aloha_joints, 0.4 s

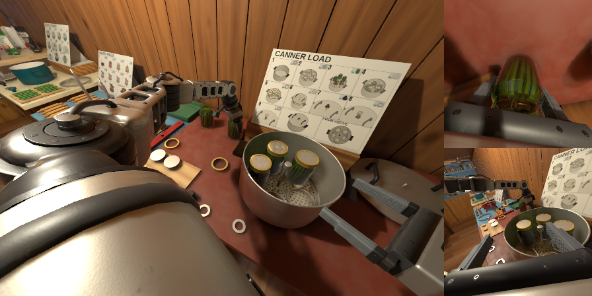R joints 49 55 -67 128 -73 19 -43, 358 5 252, 17 97 -18, 99 -17 0, 105. L joints 73 55 -87 50 97 -61 -26, 556 481 65, 25 -9 -96, 32 95 0, 79. Torso joints 423. Base. Head 49 45. Camera 94 62 519, 47 53 -70, 75 -66 0
[1.268, 0.960, -1.522, 0.876, 1.689, -1.067, -0.458, 0.72, 0.851, 0.962, -1.178, 2.231, -1.270, 0.330, -0.755, 0.96, 0.423, 0.000, 0.000, 0.000, 0.851, 0.780]

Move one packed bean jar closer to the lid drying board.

[1.341, 1.210, -1.573, 1.232, 1.658, -1.087, -0.334, 0.63, 0.851, 0.964, -1.178, 2.233, -1.271, 0.329, -0.754, 0.96, 0.423, 0.000, 0.000, 0.000, 0.851, 0.780]
